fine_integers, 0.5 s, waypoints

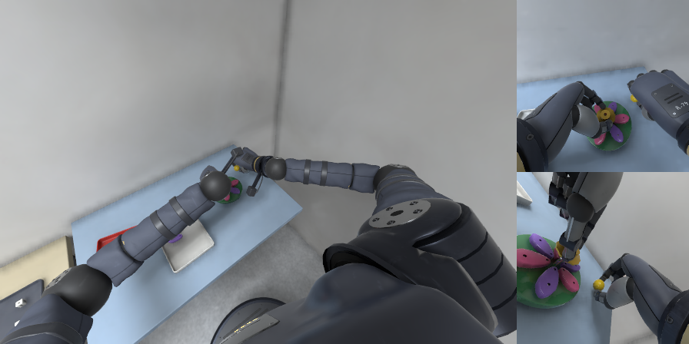R 586 -248 35, 51 -2 -86, 78 42 46, 9, tips 16 30 124, 15 64 125, 6 45 63, -10 43 56, -22 42 51. L 531 -165 63, 16 -44 -88, -94 -34 -1, 15, tips 15 -26 124, 15 -67 125, 6 -45 63, -10 -43 56, -22 -42 51. Base. Camera 116 -43 586, 55 -36 -75, -54 -84 0
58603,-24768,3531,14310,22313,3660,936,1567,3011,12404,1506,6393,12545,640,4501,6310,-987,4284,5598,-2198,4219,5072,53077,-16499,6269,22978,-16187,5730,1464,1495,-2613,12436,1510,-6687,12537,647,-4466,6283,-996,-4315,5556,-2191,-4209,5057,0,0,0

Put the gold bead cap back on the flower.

58608,-24759,3534,14310,22314,3660,0,1684,4309,12013,1784,4953,12098,637,4514,6320,-1004,4266,5591,-2165,4221,5061,53119,-16436,4957,22978,-16187,5731,0,1583,-3735,12144,1653,-5587,12242,648,-4388,6343,-1036,-4285,5560,-2153,-4209,5052,-9,0,3
